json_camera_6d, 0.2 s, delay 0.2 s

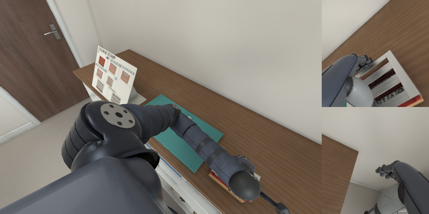R 475 140 116, 0 68 73, 86 -38 35, 96, tips 15 -12 123, 21 106 124, 4 106 125, -13 107 122, -28 104 102. L 313 281 546, 4 65 76, -69 57 -44, 96, tips 15 16 120, 21 -109 122, 4 -106 125, -13 -107 121, -28 -102 103. Base. Head 59 47. Camera 651, 0 -68 -73
{"right": {"position": [0.475, 0.140, 0.116], "rotation": [-0.518, -0.627, 0.582, 0.855, -0.379, 0.353], "gripper": 0.096, "thumb": [0.015, -0.012, 0.123], "index": [0.021, 0.106, 0.124], "middle": [0.004, 0.106, 0.125], "ring": [-0.013, 0.107, 0.122], "little": [-0.028, 0.104, 0.102]}, "left": {"position": [0.313, 0.281, 0.546], "rotation": [0.722, 0.507, -0.471, -0.690, 0.571, -0.444], "gripper": 0.096, "thumb": [0.015, 0.016, 0.120], "index": [0.021, -0.109, 0.122], "middle": [0.004, -0.106, 0.125], "ring": [-0.013, -0.107, 0.121], "little": [-0.028, -0.102, 0.103]}, "base": [0.000, 0.000, 0.000], "head": [1.025, 0.823]}

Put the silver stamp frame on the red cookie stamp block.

{"right": {"position": [0.475, 0.140, 0.116], "rotation": [-0.518, -0.627, 0.582, 0.855, -0.380, 0.352], "gripper": 0.096, "thumb": [0.015, -0.012, 0.123], "index": [0.021, 0.106, 0.124], "middle": [0.004, 0.106, 0.125], "ring": [-0.013, 0.107, 0.122], "little": [-0.028, 0.104, 0.102]}, "left": {"position": [0.314, 0.289, 0.556], "rotation": [0.718, 0.512, -0.472, -0.694, 0.578, -0.430], "gripper": 0.093, "thumb": [0.014, 0.013, 0.121], "index": [0.021, -0.107, 0.122], "middle": [0.004, -0.104, 0.125], "ring": [-0.013, -0.105, 0.122], "little": [-0.028, -0.102, 0.104]}, "base": [0.000, 0.000, 0.000], "head": [1.024, 0.823]}
